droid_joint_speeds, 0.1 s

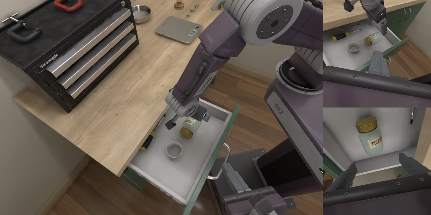R joints -3 53 103 -26 47 160, 358 -255 895, -32 -33 -89, 70 -72 2, 110. L joints 5 39 126 73 56 19, 355 4 1008, -3 -80 -60, -100 3 2, 0. Torso joints 736. Camera 523 79 1517, -6 -53 -85, -97 21 -6

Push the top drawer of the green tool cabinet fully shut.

[0.33, -0.90, 0.84, 0.19, -0.64, -0.37, 0.00, -0.13, 0.71, 0.39, 1.14, -0.13, -1.43, 1.00, 0.000]
